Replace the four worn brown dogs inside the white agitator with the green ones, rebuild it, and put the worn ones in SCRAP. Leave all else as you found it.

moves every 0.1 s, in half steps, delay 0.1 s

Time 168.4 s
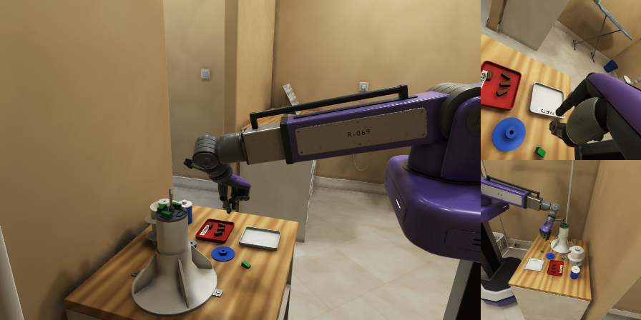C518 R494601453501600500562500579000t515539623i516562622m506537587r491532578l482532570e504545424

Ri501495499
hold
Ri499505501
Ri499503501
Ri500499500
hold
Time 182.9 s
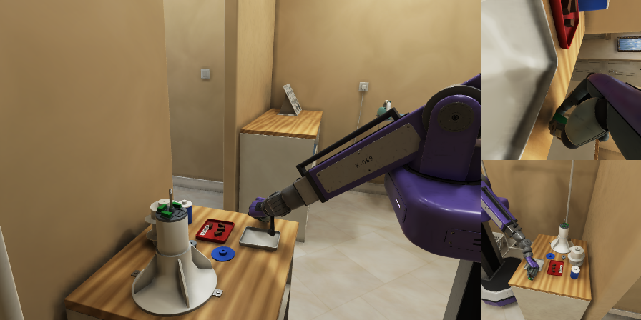C518 R524641507534570563412500548000t517538622i516563622m507534577r492530569l482531562e548586453

hold
hold
Rt500502500i500498500
Rt500501500i500501500r500500499l500500499
Rt500499500r500500499l500500499
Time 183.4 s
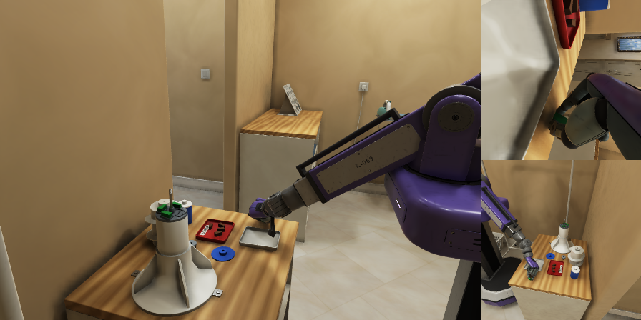C518 R524641507534570563412500548000t517538622i515564623m507534577r492530569l482530562e548587453

Rr500500501l500500501
Rt500498500i500501500r500500501l500500501
hold
Rt500498500i500502500r500500499
Rt499494500i500503500m500501505r500501503l500501502
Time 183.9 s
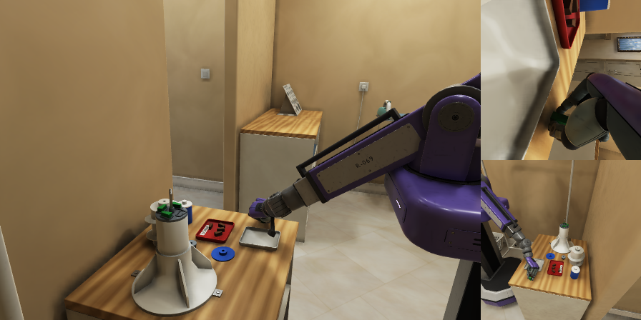C518 R524641507534570563412500548000t517536622i515566623m507534577r492530570l482530562e548587453

Rt499492500i500503500m499502507
Rm499502507r499501503l500501502
Rt499496500m499501503r499501505l500501506
Rm500501502r499501505
R499494503500502500500t500502500i500499500m500501503l500501505
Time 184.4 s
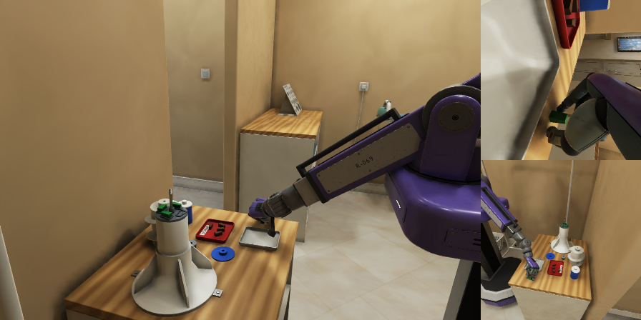C518 R524641507534570563412500548009t515528622i515569623m506536584r491531575l482532567e548587453

R495484504500508500500t500502500i500498500
R495480504500518500500
R495486504500532500500i500498500
R496492506500544500500t500503499i500499500m500499499
R496494506500552500500t500508498i500494499m500498497r500499497l501500498
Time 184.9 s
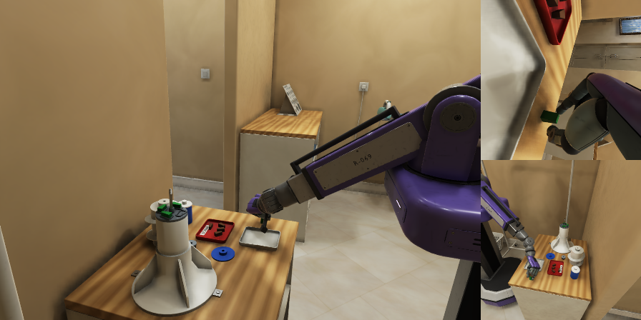C518 R524637508544570556422500562006t515530622i516567623m506537587r491532578l482532570e543584453

R496492506500556500500t499500500i500499500m500499500r500499500l501500501
R496492506501556497500t500501500i500497500r500500499
R497492508501556497500t500496501i500503500m500501502r500500501
R497492508500556500500i500501500
R499492507500556500500m500501500
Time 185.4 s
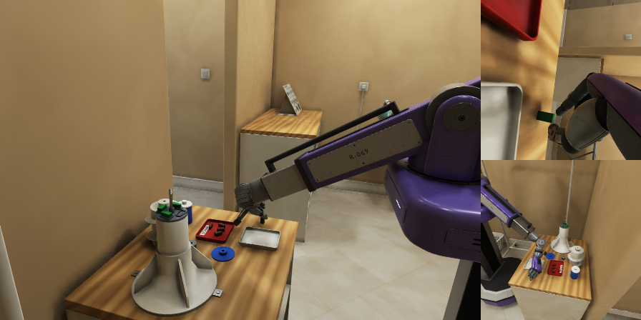C518 R524636508567570524466500594004t515531622i516565623m506536587r491531579l482532570e520585460

R500492509500556500500
R500492509499556498500
R500492511499556498500
R500492511499554498500
R502492510500552500500
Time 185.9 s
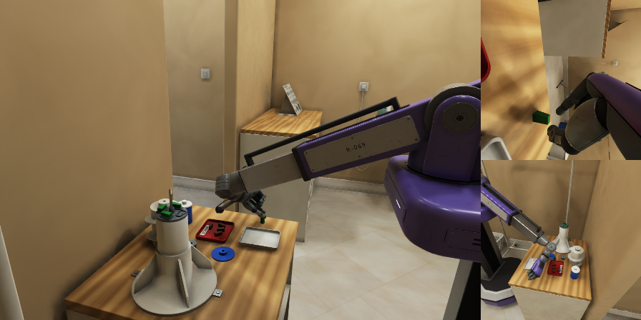C518 R523634509570570488517500599005t515530622i516565622m506537587r491531579l482532570e505584475

R503492507500548500500
R503494507500540500500
R501500506499528498500
R502512504499518498500
R503514501
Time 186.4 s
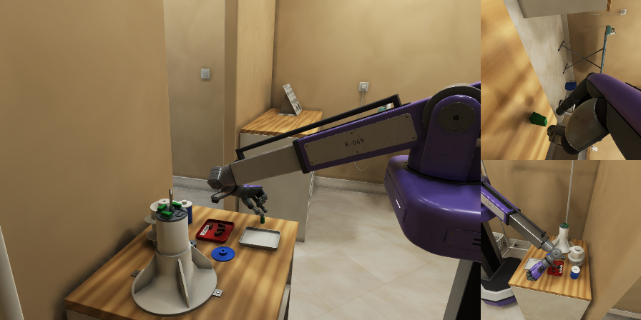C518 R523633510564570467546500589005t515530622i516565622m506537587r491531579l482532570e500584486

hold
R502500499500500500500
hold
R500500500
hold
hold
hold
R500500500
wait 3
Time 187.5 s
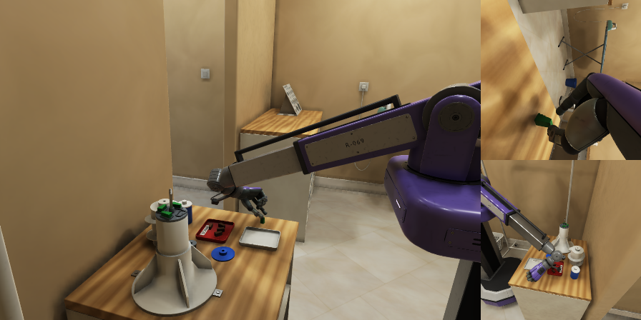C518 R523635510563570466548500588005t515530622i516565622m506537587r491531579l482532570e499587488

R498488496500504500500
R495482494500506500500
R493494494500506500500
R494510496500504500500
R497512497
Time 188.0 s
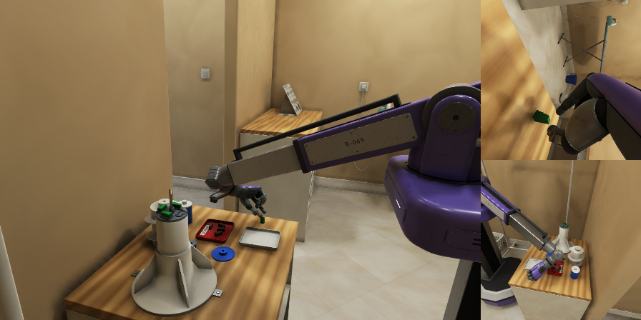C518 R522635508562570463551500586005t515530622i516565622m506537587r491531579l482532570e497586488

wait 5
R503498501
hold
hold
hold
R504510500
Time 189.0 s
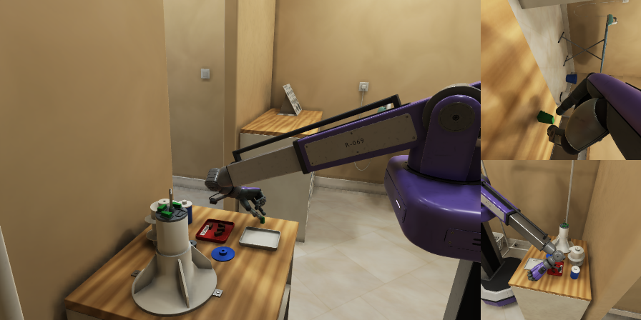C518 R522635508562569463551500586005t515530622i516565622m506537587r491531579l482532570e497587488

R507520501500502500500
R504524500
R500520500
R500512500
hold
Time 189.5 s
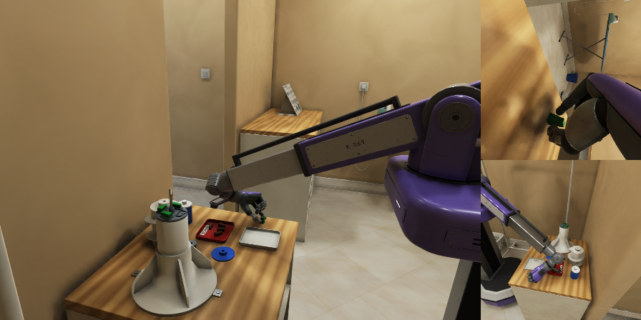C518 R522640508562569463552500586005t515530622i516565622m506537587r491531579l482532570e498591489

hold
Rt500503500i500501500
Rt500505500i500499500
Ri500499500
Rt500504500
Rt500503500i500498500
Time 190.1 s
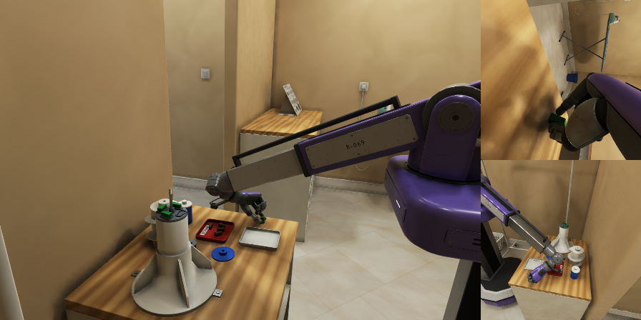C518 R522640508561569463552500585001t515535622i516564622m506537587r491531579l482532570e498591489

Rt500503500
Rt499503500i500498499
Rt500503500i501496499
Rt500501500i500501500
Rt501503498i500501500m500499499r500500498
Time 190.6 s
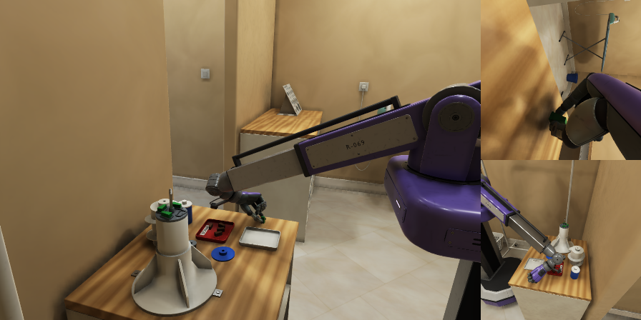C518 R522640508561569463552500585000t515538622i516562622m506537587r491531579l482532570e498591489

Rt501508496i500496499m500498496r500499496l501500497
Rt501509496i501493499l502499496
Rt500507498i501492499m500498496r500499496
Rm500498496r500499496l501499496
Rt500508498i501491498m500498496r500499496l501499496
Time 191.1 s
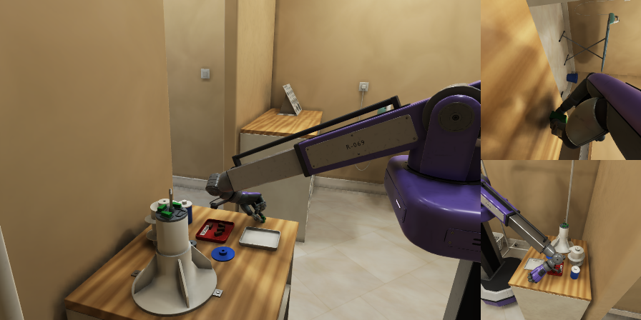C518 R522640508561569463552500585000t515540621i516562622m506535583r491530575l483531565e498591489

Rt501511497i502491498m501498496r500499496l501499496
Ri501491498m501499496r500499496l501500496
R502490499501500502500m500499496r500499496
R502474499502500504500m500499496r500499496l500500498
R504464498506500508500m500499496r500499496l500500498
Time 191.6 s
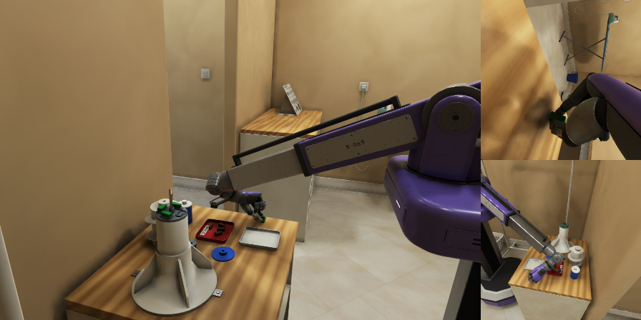C518 R522638508561570463552500586000t515540622i516561622m506534579r492529569l484530560e498589489

R504470498512500517500m500499496r500500496
R505480498517500528500m500499496r500500496l500501499
R509490496522500539500m500499496l500501499
R511494495526500543500m501499496r500500497
R510496493529500546500
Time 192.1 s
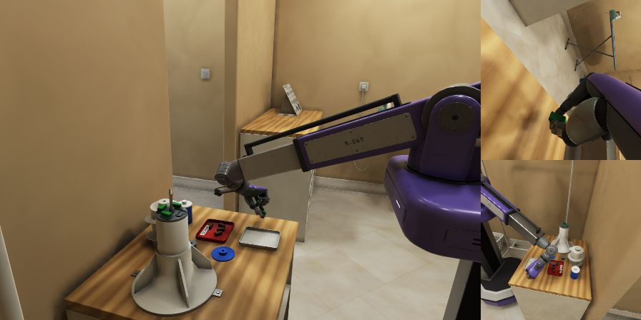C518 R523634508542587474552500586000t515540622i516561622m507533574r492528565l483531557e507579483

R508496494529500546500t501512495m500500497r500501497
R511498495529500546500
R511500495527500547500
R511500495527500547500
R511500495529500546500
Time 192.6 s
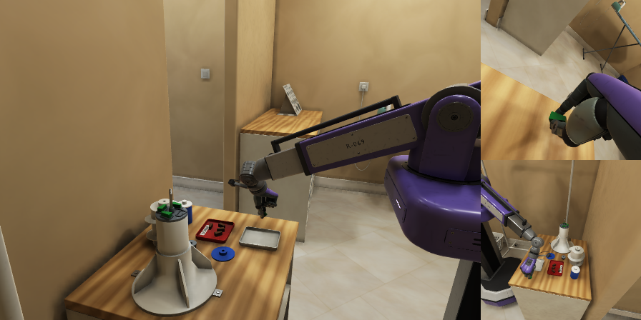C518 R524635508502600499552500586000t515540622i516561622m507533571r492529564l483531556e527573470

R511502495528500544500
R511502495525500541500
R508502494521500537500
R505508496517500529500
R504516498513500520500
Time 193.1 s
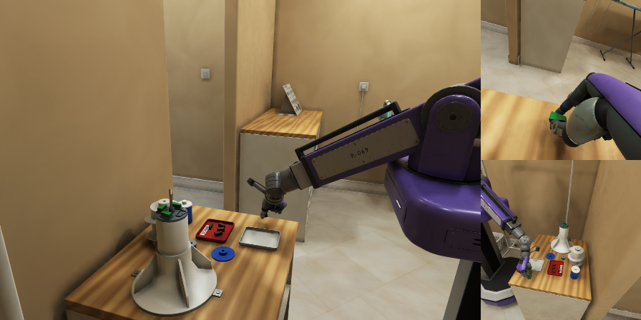C518 R525635507464591522552500586000t515540622i516561622m507533571r492529564l483531556e547577458

R504522498508500512500
R502522499
R501516502
R503508501
R502502499
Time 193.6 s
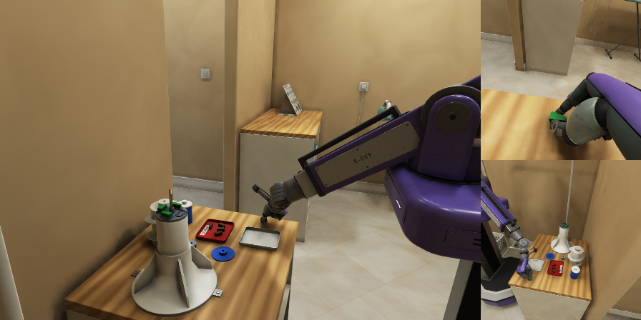C518 R525640507459588525552500586000t515540622i516561622m507533571r492529564l483531556e549582457

hold
hold
Rt501506498i501496499r500500499
Rt500501500i500499500r500501500l499500500
Rt500499500i500501500r499500500l499500500
Rr499500500l501500500
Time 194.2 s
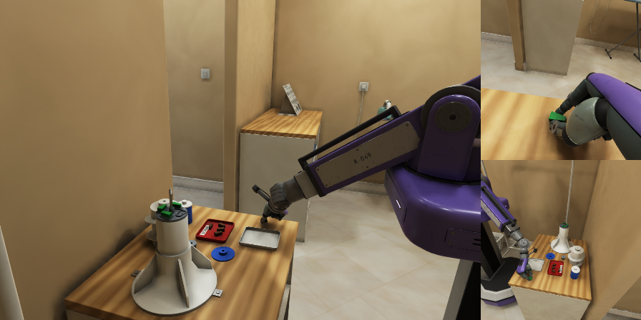C518 R525640507459588525552500586000t515539622i516562622m507533571r492529564l482531556e549582457

Rt500499499i500501500r500499500l501500500
Ri500501500
Rt500495500i499505501m500500501l500500501
Rt500490500i499507501m500502505r500501505l500499505
Ri499505500m500502510r500501506l500500509
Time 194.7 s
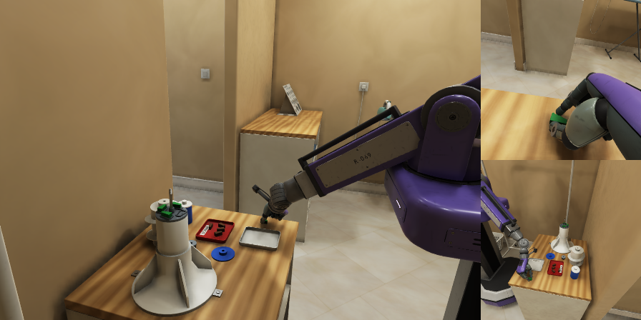C518 R525640507459588525552500586000t515535622i515566623m507533571r492529564l482531556e549582457

Ri500501500m500501506l500501510
Ri500498500m500502509r500500506l500502506
Rm500501506r499500505l500502504
R501492502500498500500t500498500i500501500m499501506r499500504
R502482504499492498500m499501504r500501503l500501502
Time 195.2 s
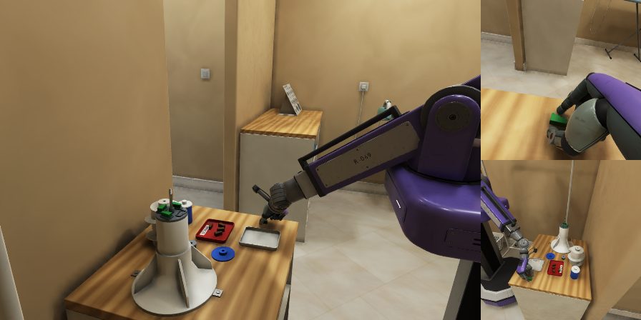C518 R525640507459588525552500586008t515528622i515567623m507535584r492529575l482532567e549582457

R502478505498482495500r500501502
R502484504496468491500m500501501
R499490503494456487500r500501501l501500503
R499494503495448485500
R498494505497446484500l500500501
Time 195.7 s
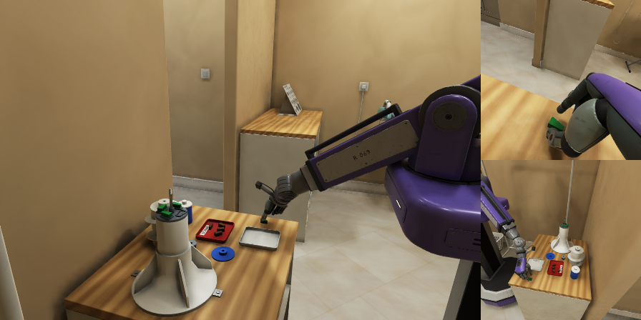C518 R525636508462592511527500596011t515526622i515569623m506536587r492531578l482533570e554578460

R497492503499444483500l500500501
R497492503501444482500
R499492503501444482500
R498494501503446483500
R496494500506444484500
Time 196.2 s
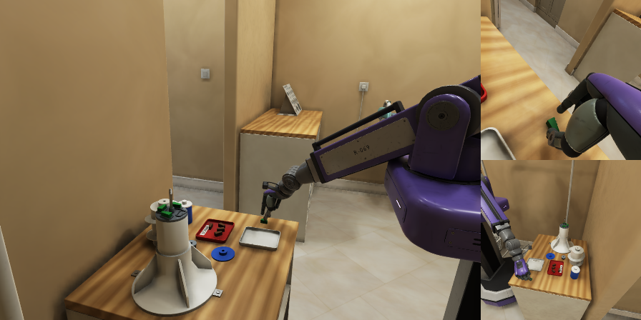C518 R525635508476597494478500597011t515526622i515569623m506536587r492531578l482533570e560574468

R496494500506444484500
R497494499509444485500
R497494497510446487500
R497494497511446486500
R497494499510450489500
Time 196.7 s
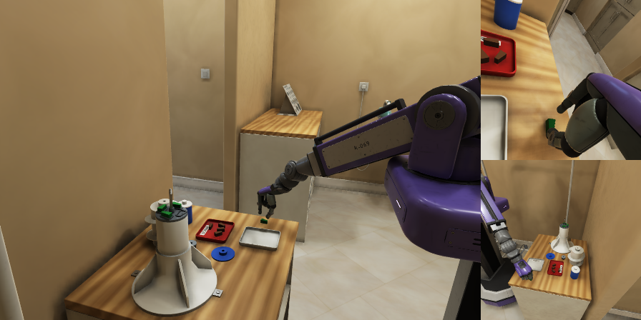C518 R524634508493600494434500575011t515526622i515569623m506536587r492531578l482533571e562571474

R499496498509458491500
R499504498508468494500
R500516500505482498500
R502518499502490499500
hold
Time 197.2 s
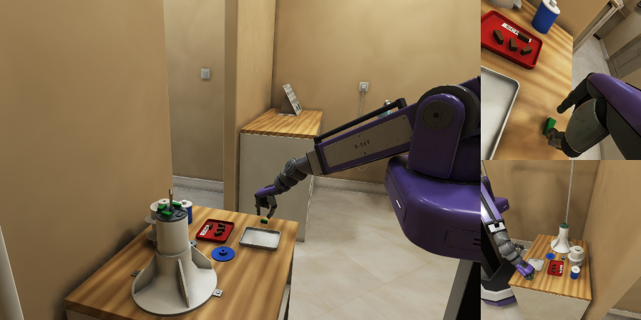C518 R524636508500600500415500552011t515526622i515569623m506536587r492531578l482533571e562573478

hold
hold
R502502499500496500500
R502506499500490500500
R504510500500486500500
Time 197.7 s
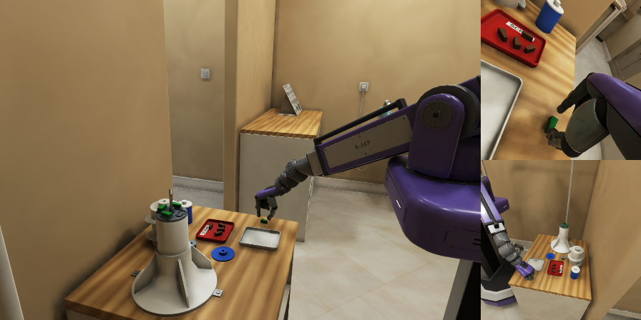C518 R525636507500600500413500550011t515526622i515569623m506536587r492531578l482533571e563573479

R504512500500486500500
R502516499
R500518500t500501500i500496499
R500512500t501504500i501493499
Ri500495499
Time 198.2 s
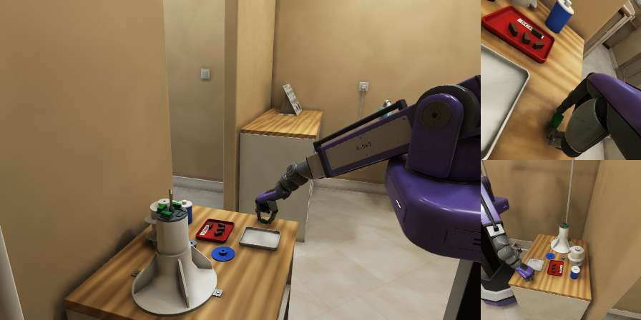C518 R525640507500600500410500543009t515527622i515566622m506537587r492531578l482533571e563577481

R502500499t501501500i500502501
Rt501507498i501496500m500499498r500499498l501499499
Rt501512496i502489498m500498496r500499496l501499496
R500496500t501513496i502486497m500498496l502499496
R495478498t501515496i502485497m500498496r500499496l502499496
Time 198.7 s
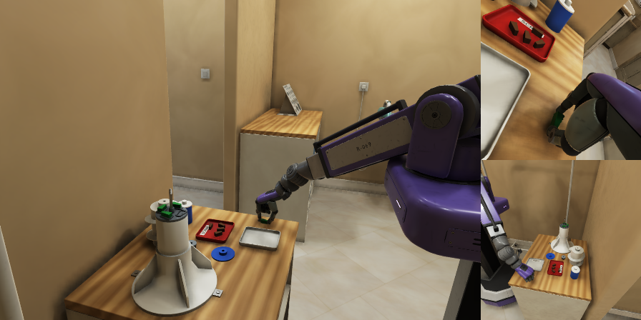C518 R525640507500600500410500543006t515529621i516566623m506535584r492530576l482532568e564577481

R487456495500504500500i502485497m501498496r500499496l502500496
R462442484500516500500m501499496r500499496l501499496
R435440472500526500500t501515495m500499496r500499496l501499496
R418436458500532500500i501487497m500499496r500499496l500499496
R411430448500536500500m500499496r500499496
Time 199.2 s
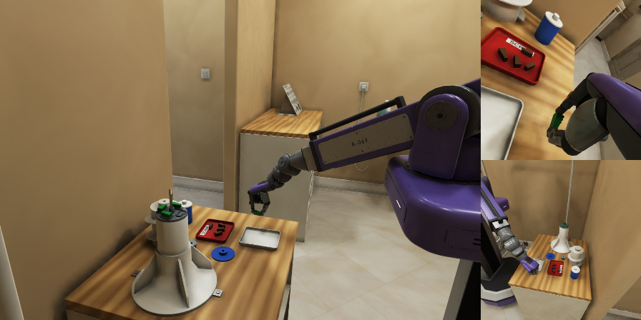C518 R515628503500600500416500555005t515529622i516564623m507533578r492529571l484530561e557568476

R413430442501536502500t502516495m500499496r500499496
R415430437501536502500m500499496r500499496l500501498
R420432433498536501500
R423430429498538501500m500500497r500500497
R427430425501538502500
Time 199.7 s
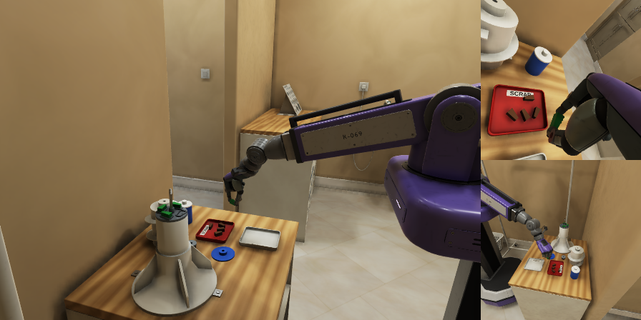C518 R491608484501600500441501581004t515529622i515564622m507532572r492528566l483531557e531550452

R434432420501536502500
R438432416498536501500
R442432414498536501500
R448432412498536501500
R453432409498536501500
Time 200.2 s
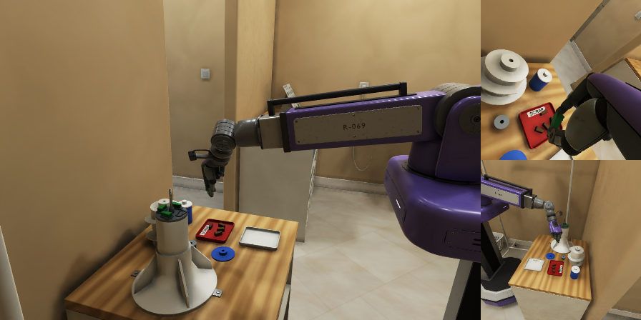C518 R474589462500600501471499596004t515529622i515564622m507532571r492528565l483531557e510536430

R460430404498536501500
R465430406497536499500
R470428404497538499500
R477428403497538499500
R484438404497538499500
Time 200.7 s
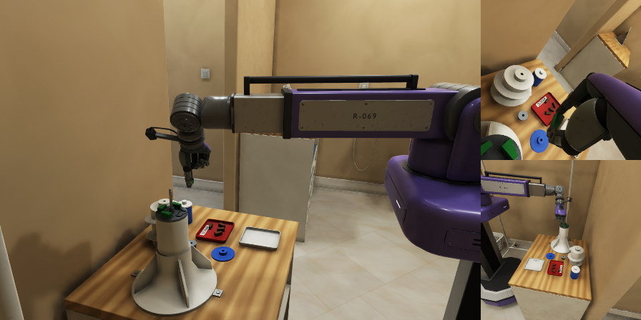C518 R466572439499600501502499600004t515529622i515564622m507532571r492528565l483531557e496523412

R489456415497536499500
R494484433497530499500
R498514451497522499500
R502548475497512499500
R501570493
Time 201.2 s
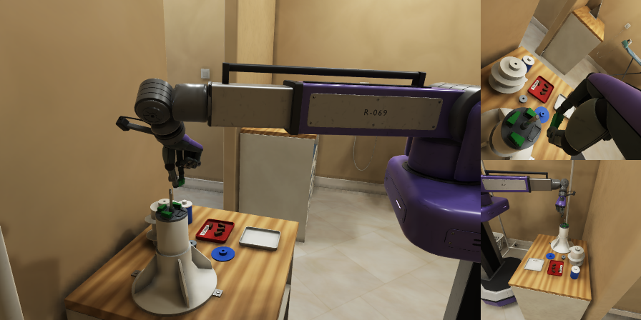C518 R463567420499600501528499596004t515529622i515564622m507532571r492528565l483531557e485516395

R501568502
R502552504
R503540503
R503532501
R501518502
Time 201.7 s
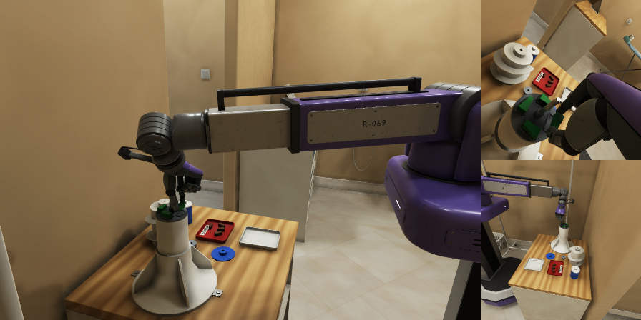C518 R463582419500600500529500596004t515529622i515564622m507532571r492528565l483531557e484529394

hold
hold
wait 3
R503496503
hold
hold
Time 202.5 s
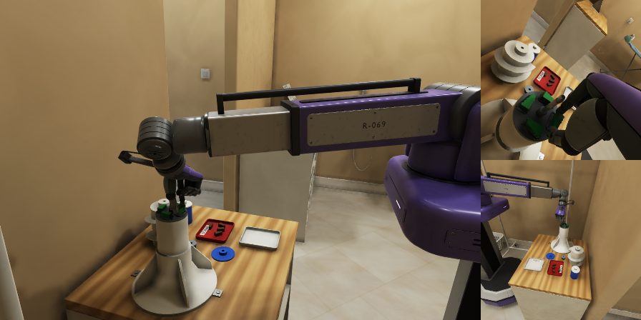C518 R463584420500600500528500596004t515529622i515564622m507532571r492528565l483531557e484531394

hold
R502500504
R503500507500502500500
hold
R502500504
R503502501
R503504501
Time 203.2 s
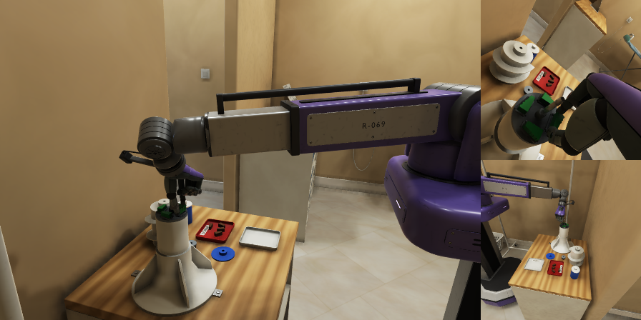C518 R463584420500600500529500596004t515529622i515564622m507532571r492528565l483531557e484531395

R503504501
R501504502
hold
hold
hold
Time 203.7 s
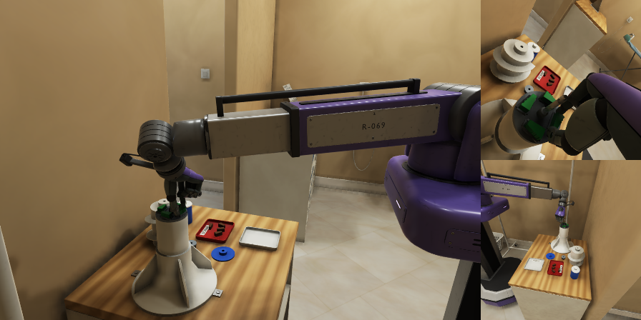C518 R463585420500600500529500596004t515528622i515564622m507532571r492528565l483531557e484532395

hold
R503500501t501513496i501491498m500500499
Rt500504499i500497500
Rt500499500i500501500m500500501r499500500
Rm500500501r500500501
Rt500499500r501500500
Rt500499500i500501500r500500499
Rt500497500i499503500r500500499
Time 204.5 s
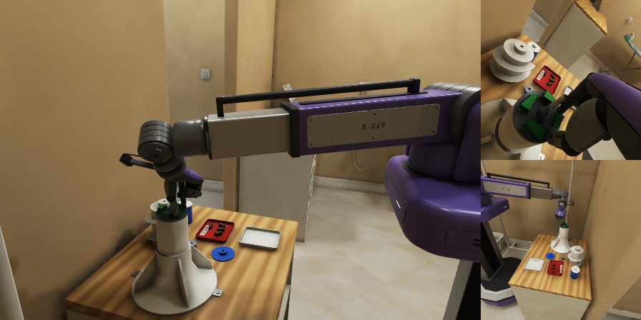C518 R463586420500600500529500596007t515527622i515566623m507532571r493528566l483531557e484533395

Rt500493499i499508500m500501503r499500503l500500502
Rt500495500i500506500l499500505
Rt500498500m499502510r499502507l500499507
R501494502t500501500m500501506l500501508
R501478502m500501504l500501505
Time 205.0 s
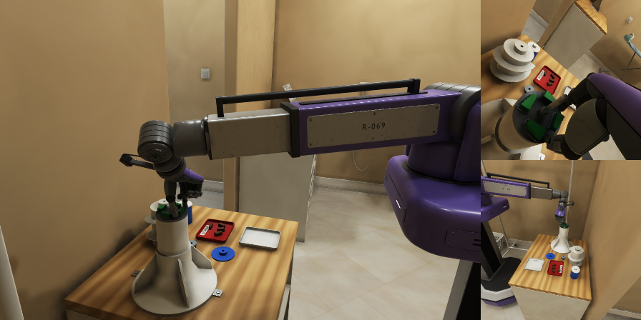C518 R463585420500600500529500596016t515521622i515573623m506534579r492529573l483530564e484532395

R502458499m500501503r500501503l500501503
R502442499r500501503l500501502
R503434501m500501503r500501503l500501502
R503444501m500501503l500501502
R501462502m500501503l500501504
